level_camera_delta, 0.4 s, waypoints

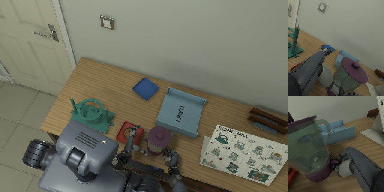R 232 1382 435, -53 65 55, 72 0 69, 0, tips 14 42 122, 15 61 125, 7 45 63, -10 43 56, -22 42 51. L 101 1241 459, 87 38 30, 28 11 -95, 96, tips 15 36 106, 21 -130 107, 4 -130 108, -12 -131 105, -30 -124 85. Base. Camera 1399, 7 85 51, 100 -8 0

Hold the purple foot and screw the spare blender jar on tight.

R500500500500500500501t511540473i517442450m500500500r500500500l501500500 L497518491491490491500t500500500i500500499m500500500r500500500l500499499 B500500500
